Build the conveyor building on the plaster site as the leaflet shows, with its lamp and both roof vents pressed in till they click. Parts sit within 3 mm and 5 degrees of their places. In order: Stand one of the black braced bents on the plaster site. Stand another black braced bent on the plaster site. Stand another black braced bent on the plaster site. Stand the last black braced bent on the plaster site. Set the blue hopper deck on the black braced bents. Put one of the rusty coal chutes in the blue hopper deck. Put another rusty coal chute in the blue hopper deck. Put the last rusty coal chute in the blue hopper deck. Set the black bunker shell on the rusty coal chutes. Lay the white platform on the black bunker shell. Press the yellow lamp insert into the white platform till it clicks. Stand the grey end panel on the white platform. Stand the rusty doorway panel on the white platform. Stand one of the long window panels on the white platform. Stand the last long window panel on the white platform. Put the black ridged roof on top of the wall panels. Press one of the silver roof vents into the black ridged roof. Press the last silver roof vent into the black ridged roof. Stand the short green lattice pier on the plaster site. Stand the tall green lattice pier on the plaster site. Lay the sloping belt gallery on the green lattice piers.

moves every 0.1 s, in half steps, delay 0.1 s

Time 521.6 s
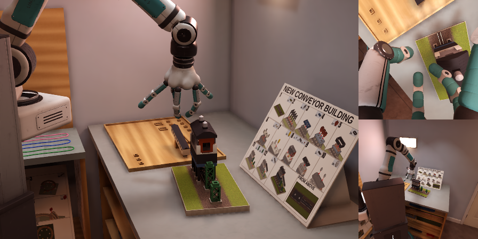C518 R502610634494598520531521407036t500474647i613463629m516521647r485521647l387463629e425487611

R496512539500558514500
R498514539500558514500
R498516539500558514500
R500518540500556514500
R500520540498556514500
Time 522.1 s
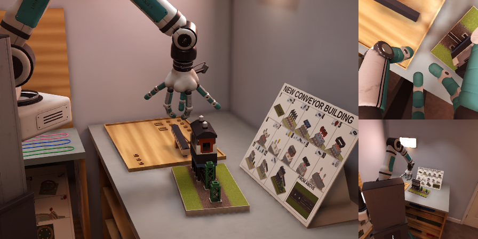C518 R501615645493597523477521405036t500474647i613463629m516521647r485521647l387463629e428489614

R500522540498556514500
R502524540500558514500
R502528540500556514500
R504530540498556516500
R504536540498556516500
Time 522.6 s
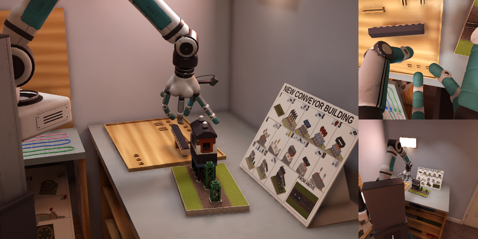C518 R502622656492596526430513430036t500474647i613463629m516521647r485521647l387463629e434492619

R504544540498556516500
R504552538498550514500
R503558530500542512500
R501558518501526506500
R499552508500512502500
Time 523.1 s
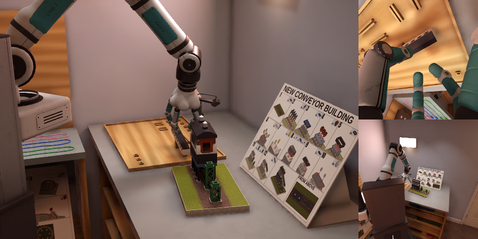C518 R504635666491595528405501467036t500474647i613463629m516521647r485521647l387463629e443500625

R498530502500504500500
R498510498500502500500
R500498498
hold
R498500500
R498514500
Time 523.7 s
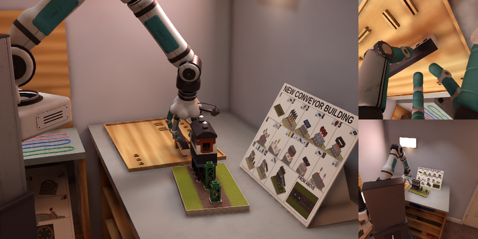C518 R504641666491595529404500471036t500474647i613463629m516521647r485521647l387463629e446504627

R498528498500500498500
R498534498
R498534498
R498530500
R498522498
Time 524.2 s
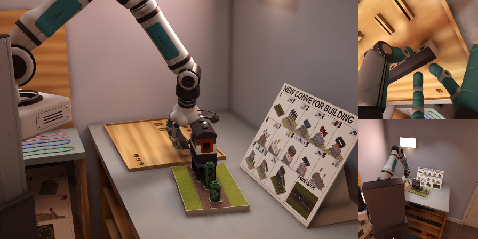C518 R504648667492596528404500471036t500474647i613463629m516521647r485521647l387463629e450508628

R498510498
hold
hold
Rt500502500m499498500r501499500
Rt500505500m497496500r503496500
Rt500505500
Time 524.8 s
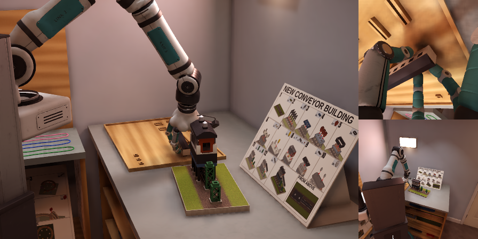C518 R504651667492596528404501471036t500475647i613463629m516521647r485521647l387463629e451510629

Rt500505500m496495500r503496500
Rt500505500m496495500r503496500
Rt500501500r503496500
Rt500504498m498497498r502498499
Rt500509495i498501502m496494496r504494496l504501504
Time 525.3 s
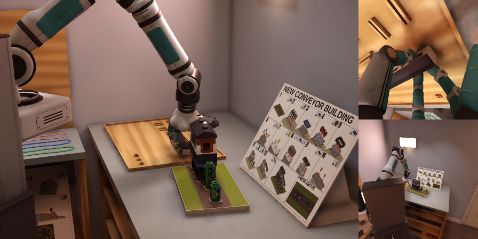C518 R504651667492596528404501471025t500480648i613463629m512517648r488517648l387463629e451510629

Rt500514492i494502505m494491494r505492494l506502505
Rt500514492i493502506m494490494r506491494l506502505
Rt500514493i494502505m494489494r505490495l506502505
R498492498i494502505r505490495l506502505
R500484498i494502505m495489494l506502505
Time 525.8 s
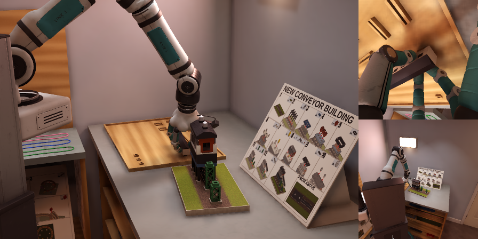C518 R504651667492596528404501471022t500481646i607465634m511516647r490516646l393465634e451510629

R500478498i494502504l506502504
R498476500i494502504r504490495l506502504
R498484500
Ri495502503m496489495l506502503
R500498498
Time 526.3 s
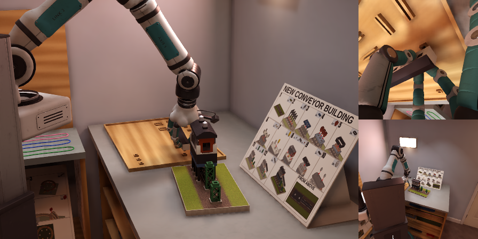C518 R504647667492596528404501471022t500481647i598468641m510516646r490515646l402468641e449507628

hold
Ri497501502m496489494r503490495l505501502
hold
R500484498
R504460497
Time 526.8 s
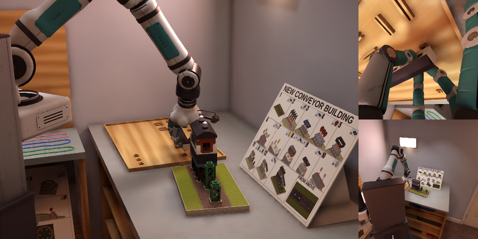C518 R504647666492596528404500471022t500481647i593470644m510515646r490515646l410470644e449507628

R517434489
R531418477i501500499m497489495r502490495l501501501
R549410462500502500500
R565410446
R572414428500504500500i498500501m498488494
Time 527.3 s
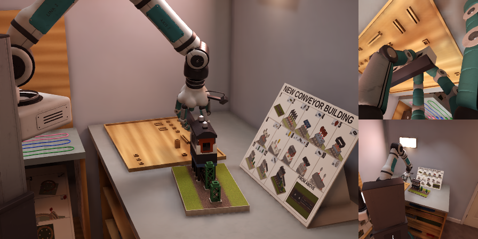C518 R512628661492596528404501472022t500480647i593470644m510515646r489515646l411471645e444501623

R568422415
R558432402502504502500
R544440390502504502500
R528450380500506500500
R513460375500506498500
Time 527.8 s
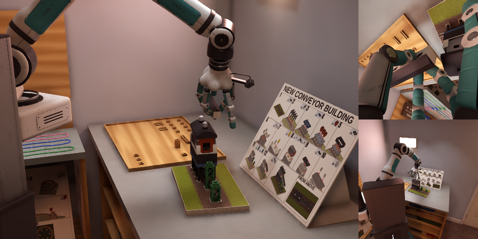C518 R528610635493595530403500475022t500480647i591470645m511515646r490515646l411471645e444499612

R498470369500504500500
R488480366502504500500t500515492m498489495r501490496
R482490367502506500500
R476502368500506500500
R478516372500504500500
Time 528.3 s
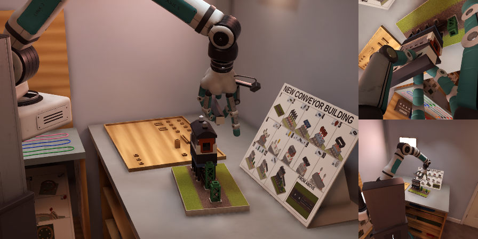C518 R527605600495595532402501480022t500480647i591470645m511515646r489515646l411471645e441497598

R481534375500504500500
R487556391500504502500
R495576416500504502500m499488495r500489495
R500584449
R501576480498502498500
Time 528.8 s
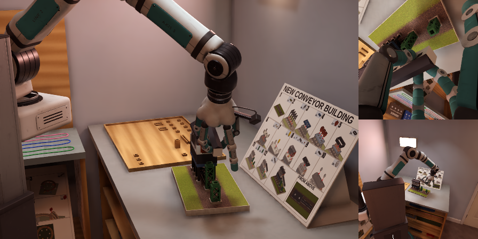C518 R524619572495594533401501484022t500480647i591470645m511515646r489515646l411471645e445504584

R500560498
R497546507
R497530507
R497512505
hold
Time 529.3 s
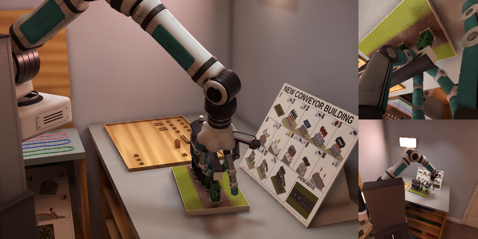C518 R524632571496595532401501484022t500480647i591470645m511515646r489515646l411471645e451511581

hold
Rm500489495r499490496
R498500502
R499504504
R497506507500502498500
R495506507
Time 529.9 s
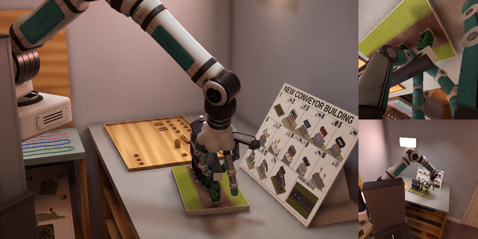C518 R524632572496595532401501484022t500480647i591470645m511515646r489515646l411471645e451511581

R497504505502500498500
R498506502502500498500
R498508500
R498506500t500516491m501489496
R498506500
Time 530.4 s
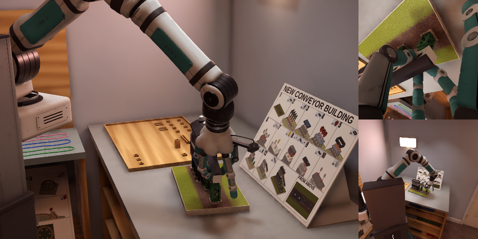C518 R524635573498594533401503485022t500480647i591470645m511515646r489515646l411471645e451511581

R498506500
R498504500
hold
R498500502
hold
hold
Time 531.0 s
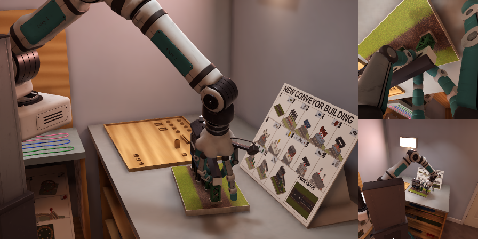C518 R524636573498594533401503485022t500480647i591470645m511515646r489515646l411471645e452512581

R498500500t500508496m500494498r500495498
R498498500t500499500m500499500r500499500
Rm500501500r500501500
Rm501501500r499501500
Rt500500499
R498496500m502501500r498501500
R498482498t500495500i501500499m504504500r496504500l498499499
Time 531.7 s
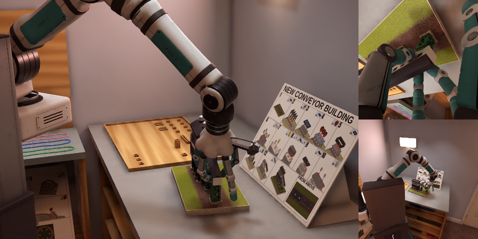C518 R523636573498594533401503485026t500478647i591470645m512517647r489517646l411471645e452512581

R499464496t500491500i511497493m506507500r494507500l488496493
R499444492t500489500i516495490m507509500r493509500l487496492
R496432488t500490499i517495488m507510500r493510500l487496492
R483418484t500490500i512496491m507510500r493510501l488496492
R469412482t500491500i505498496m506509500r494509501l491497493
